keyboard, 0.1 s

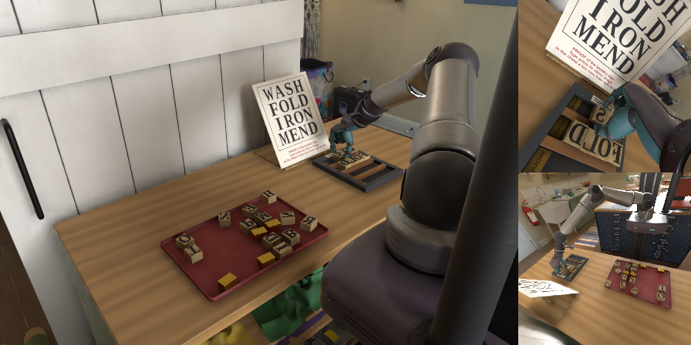R 253 597 1183, -1 100 1, -60 -1 80, 23, tips 15 21 124, 15 73 125, 7 45 62, -10 43 56, -22 42 50. Base. Camera 636, -2 49 87, 100 3 0

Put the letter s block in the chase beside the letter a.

> a1 r10 s1 e1 z4
